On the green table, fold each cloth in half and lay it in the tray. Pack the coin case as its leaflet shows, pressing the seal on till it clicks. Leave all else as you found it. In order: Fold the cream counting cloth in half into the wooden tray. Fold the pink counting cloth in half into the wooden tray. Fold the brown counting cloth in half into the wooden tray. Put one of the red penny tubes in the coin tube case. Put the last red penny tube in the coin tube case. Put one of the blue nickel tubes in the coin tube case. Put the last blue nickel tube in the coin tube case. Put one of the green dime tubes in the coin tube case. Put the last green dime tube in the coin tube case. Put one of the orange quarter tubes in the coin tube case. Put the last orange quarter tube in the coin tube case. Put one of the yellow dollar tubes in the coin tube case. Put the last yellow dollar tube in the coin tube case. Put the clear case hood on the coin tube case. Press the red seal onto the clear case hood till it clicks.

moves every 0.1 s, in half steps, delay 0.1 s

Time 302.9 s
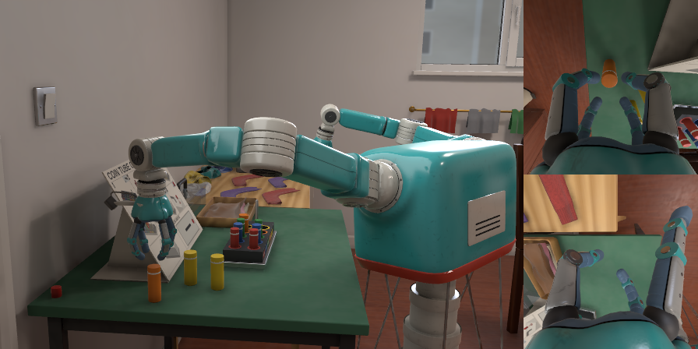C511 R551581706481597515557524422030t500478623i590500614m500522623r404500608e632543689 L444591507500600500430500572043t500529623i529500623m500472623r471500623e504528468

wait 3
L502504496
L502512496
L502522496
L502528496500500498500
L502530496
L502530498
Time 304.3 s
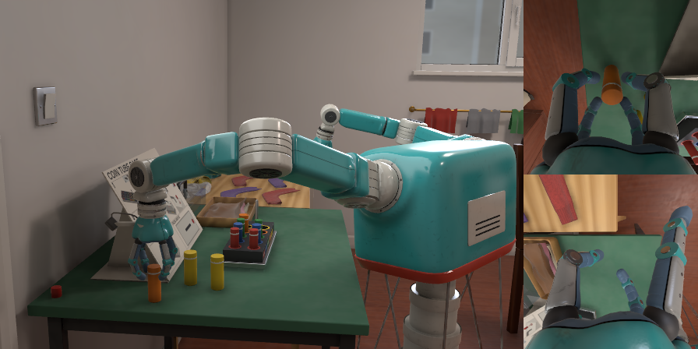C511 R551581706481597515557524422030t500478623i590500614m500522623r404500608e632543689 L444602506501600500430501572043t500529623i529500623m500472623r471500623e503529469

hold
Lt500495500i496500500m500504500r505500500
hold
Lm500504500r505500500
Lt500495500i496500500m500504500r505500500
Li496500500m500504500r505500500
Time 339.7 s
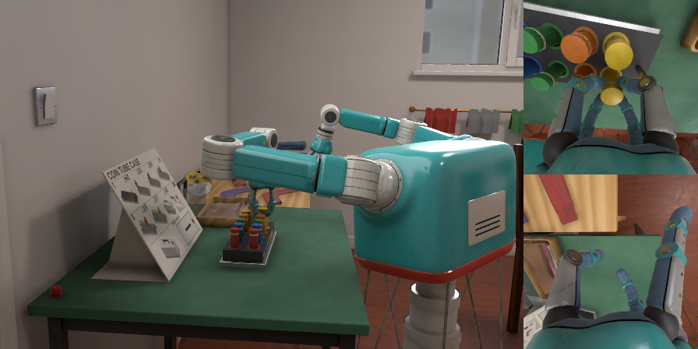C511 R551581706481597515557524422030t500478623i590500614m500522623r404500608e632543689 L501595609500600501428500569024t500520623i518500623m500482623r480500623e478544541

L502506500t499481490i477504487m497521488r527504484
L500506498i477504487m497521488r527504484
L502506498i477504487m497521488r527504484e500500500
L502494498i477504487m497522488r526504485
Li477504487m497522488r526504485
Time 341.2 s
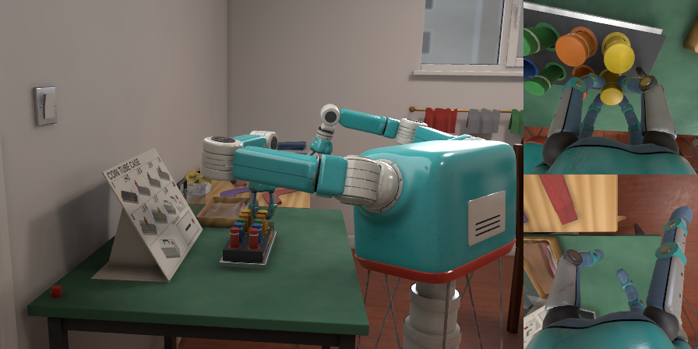C511 R551581706481597515557524422030t500478623i590500614m500522623r404500608e632543689 L501597609500600501428499569028t500521623i520500623m500480623r478500623e478544541

Lt500504500i506500500m500495500r496500500
hold
Li503500500
hold
hold
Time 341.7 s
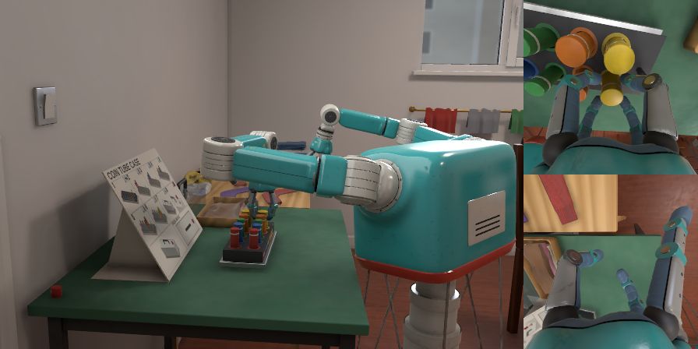C511 R551581706481597515557524422030t500478623i590500614m500522623r404500608e632543689 L501597609500600501428500569038t500526623i526500623m500474623r474500623e478544541

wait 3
L504496500
hold
L502498498
hold
hold
L502480500
L502460500
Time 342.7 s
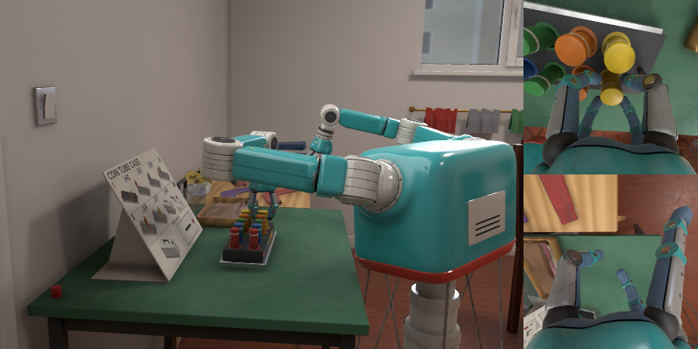C511 R551581706481597515557524422030t500478623i590500614m500522623r404500608e632543689 L502597609500600500428500569038t500526623i526500623m500474623r474500623e478544541

L500440498
L500430498500502500500
L498424498498506500500
L496426500498510500500
L496438500500508500500
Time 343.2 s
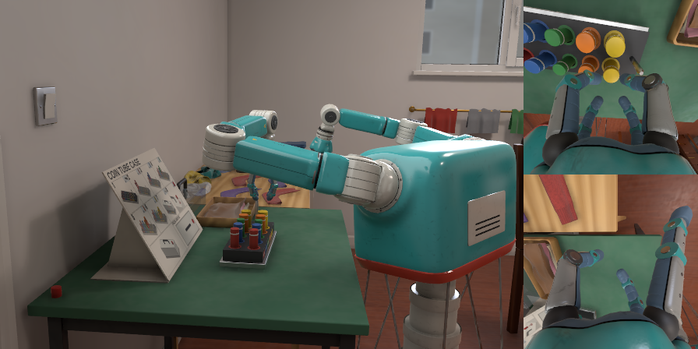C511 R551581706481597515557524422030t500478623i590500614m500522623r404500608e632543689 L501580609500600500430500571038t500526623i526500623m500474623r474500623e479538541

L496454498500506500500
L498474498
hold
L502496500
hold
hold
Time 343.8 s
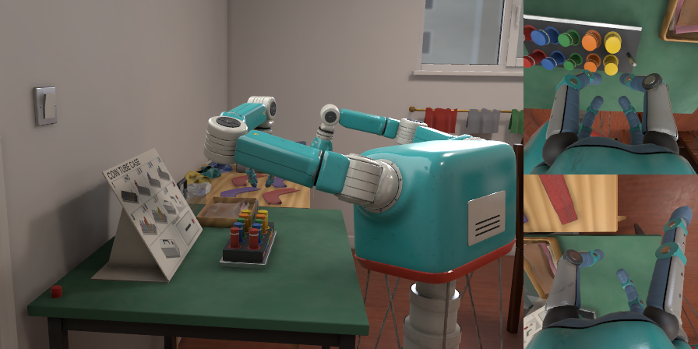C511 R551581706481597515557524422030t500478623i590500614m500522623r404500608e632543689 L500572609500600500433500574038t500526623i526500623m500474623r474500623e480533542

B499500494
B496500483
B493500469
R506494498 B491499458
L502498500 B489498448
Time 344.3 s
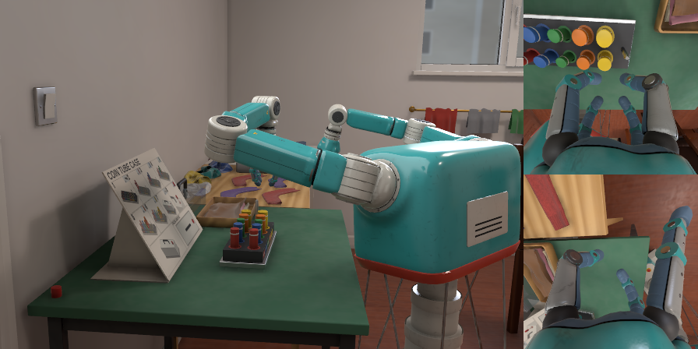C511 R561581708482597516553524418030t500478623i590500614m500522623r404500608e639543687 L504572614500600500437500578038t500526623i526500623m500474623r474500623e480533546

R502500500 B486497437
R504498500 L502498500 B485495428
B484493419
B483491411
R500500502 L500498502500502500500 B482489404
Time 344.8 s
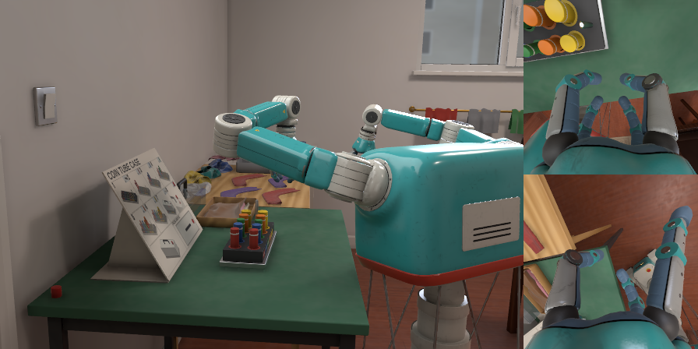C511 R595581708485597520535524409030t500478623i590500614m500522623r404500608e665543673 L520572627500600500454500589038t500526623i526500623m500474623r474500623e482533565

L502498502 B482487401
R502498500 B482485403
B483482407
B485480413
B487477423
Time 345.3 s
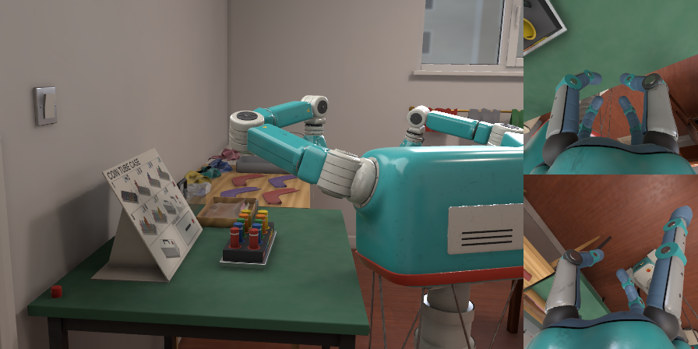C511 R636581701491597523511524403030t500478623i590500614m500522623r404500608e695543648 L543572642500600500479500598038t500526623i526500623m500474623r474500623e491533592

B488475438
R496498500 L498498498 B490472454
R496496498 B493470467
B498469484
R498498502 L498498500500498500500 B507467499
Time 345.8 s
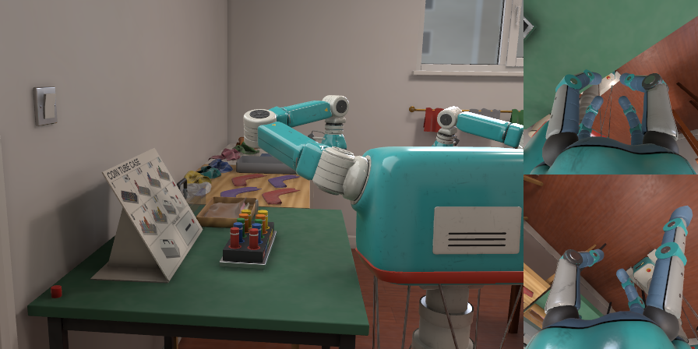C511 R660581694494597524495524403030t500478623i590500614m500522623r404500608e711543630 L559572651500600500495500600038t500526623i526500623m500474623r474500623e500533610

B519467516
R494500502 B531467522
B542468522
B550469522
B555470522
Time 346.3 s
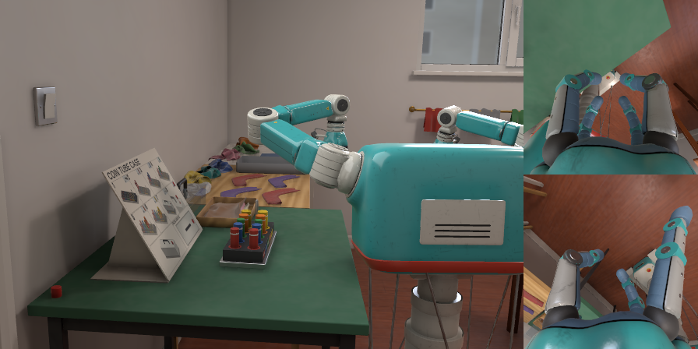C511 R664581711495597524492524403030t500478623i590500614m500522623r404500608e714543642 L562572671500600500498500600038t500526623i526500623m500474623r474500623e502533630

L498498498 B558471522
R500496498 B557472522
B553473523
B546474523
B537474523
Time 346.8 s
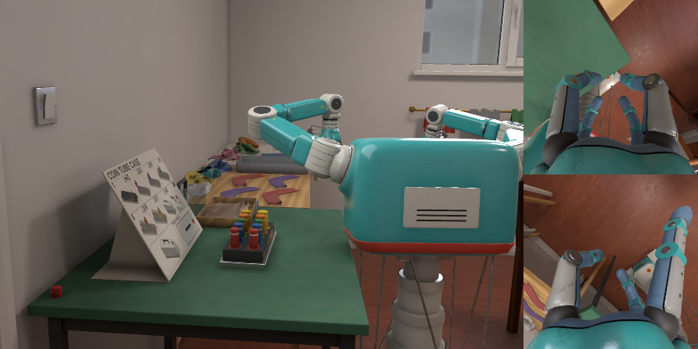C511 R664582743495597524492523403030t500478623i590500614m500522623r404500608e713543673 L562573702500600500498500600038t500526623i526500623m500474623r474500623e502533662

B525475524
B511475524
hold
hold
hold
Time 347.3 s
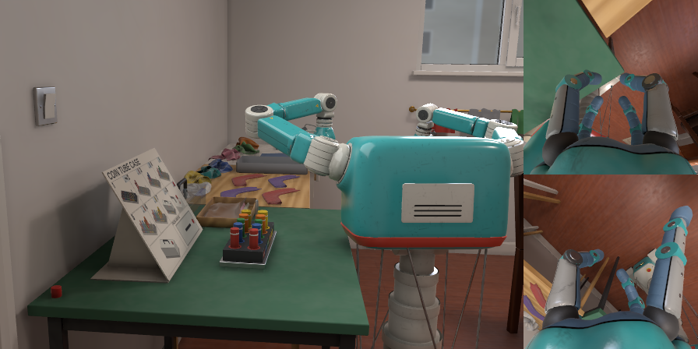C511 R657581753494597524496524403030t500478623i590500614m500522623r404500608e710543689 L557572709500600500493500600038t500526623i526500623m500474623r474500623e499533669

hold
L500498500
hold
hold
hold
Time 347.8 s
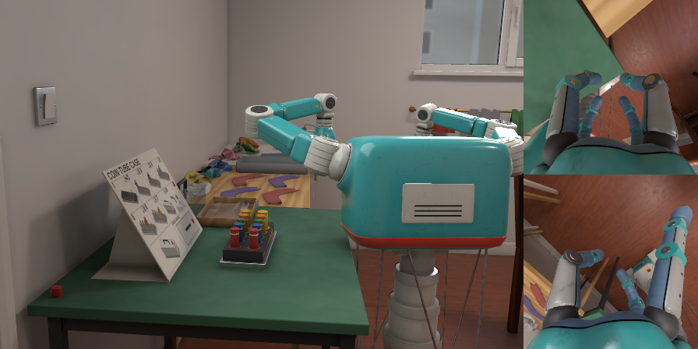C511 R658581754494597524496524403030t500478623i590500614m500522623r404500608e710543689 L557573709500600500493500600038t500526623i526500623m500474623r474500623e499533669

R500496498
B500500500
hold
hold
R502496494
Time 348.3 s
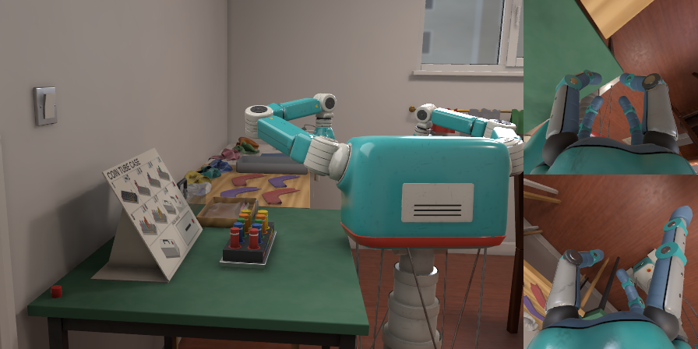C511 R657582755494597524496523403030t500478623i590500614m500522623r404500608e710543690 L557573710500600500493500600038t500526623i526500623m500474623r474500623e499533670

hold
Lt500501500i501500500m500499500
L488498500500498500500t500509500i509500500m500490500r491500500
R500496498 L466492492500496500500t500509500i510500500
L438486487500492500500
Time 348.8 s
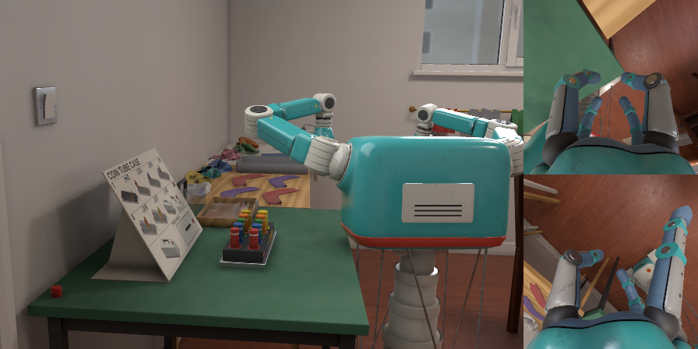C511 R658581754494597524496523403030t500478623i590500614m500522623r404500608e710543689 L555572709500600500492500600047t500531623i530500623m500470623r470500624e499533669

R498496498 L416486487500490500500t500503500
L406486485500488500500
L404486483500488500500
L404486481500488500500
L404488481500486500500
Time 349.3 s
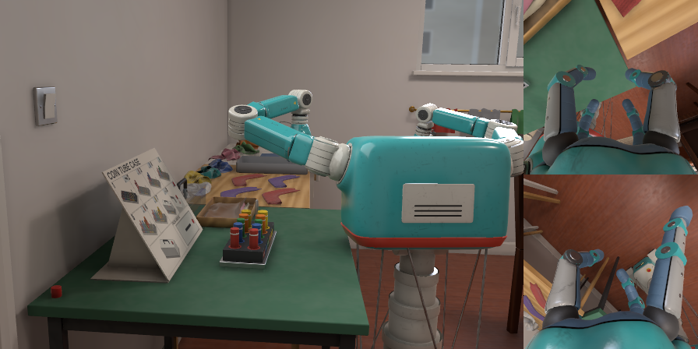C511 R658581754494597524496524403030t500478623i590500614m500522623r404500608e710543689 L532569705500600500482500598058t500535623i536500623m500464623r465500623e486533656

L404488481500486500500
L406490479500486502500
L406492477500486502500
L406494475500484500500
L406494473502484500500
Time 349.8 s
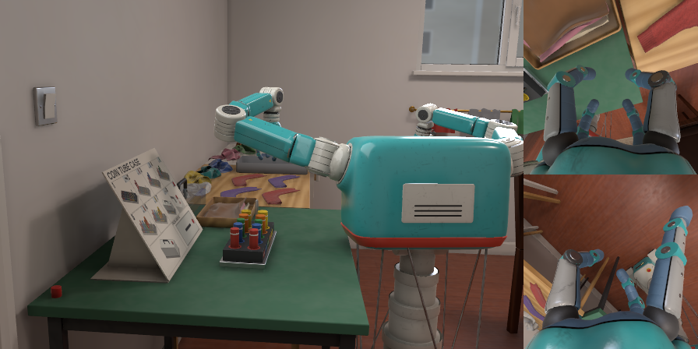C511 R658581754494597524496524403030t500478623i590500614m500522623r404500608e710543689 L506567700500600500469500595058t500535623i536500623m500464623r465500623e476532639

L408494471502484500500
L408494471500482502500
L408496471500482502500
L406496469500482500500
L406496469500482500500
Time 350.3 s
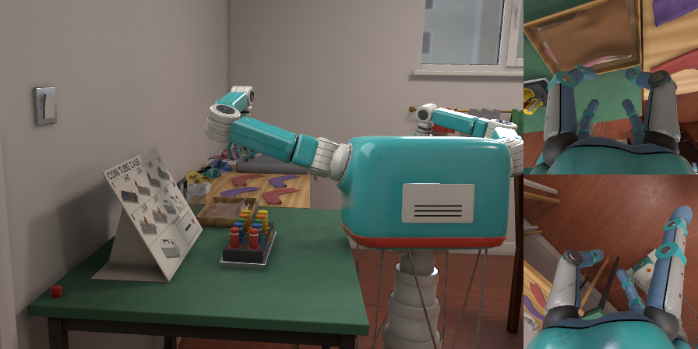C511 R658581754494597524496524403030t500478623i590500614m500522623r404500608e710543689 L481567692500600500454500589058t500535623i536500623m500464623r465500623e472531624

L406496473500484500500
L406498475500484502500
L406500475500486502500
L408504477500490500500
L406510479500492500500
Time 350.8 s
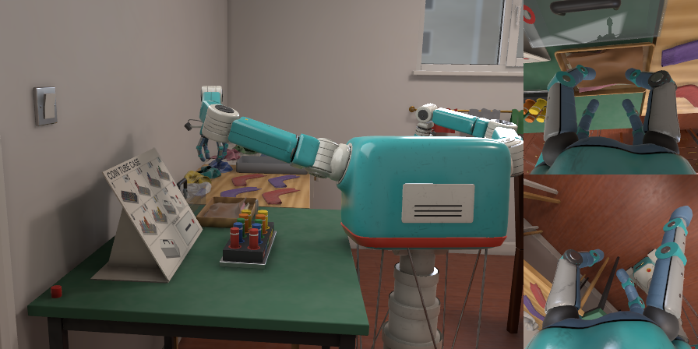C511 R658581754494597524496524403030t500478623i590500614m500522623r404500608e710543689 L458567686500600500443500582058t500535623i536500623m500464623r465500623e471531617

L406514481500492502500
L418514483500492502500
L434512487500494502500
L460506490
L484502496
